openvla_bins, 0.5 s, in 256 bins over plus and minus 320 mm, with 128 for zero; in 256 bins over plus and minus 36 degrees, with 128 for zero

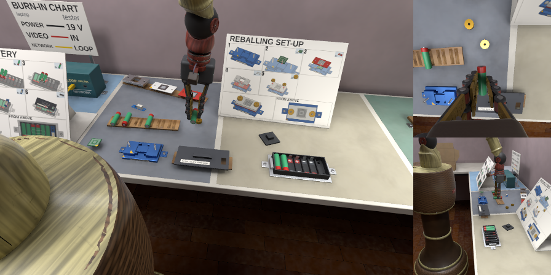R -39 -84 756, -10 72 69, 99 14 0, 17. Base. Camera 569, 2 -73 -69

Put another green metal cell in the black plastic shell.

170 142 115 130 121 137 0 128 128 128
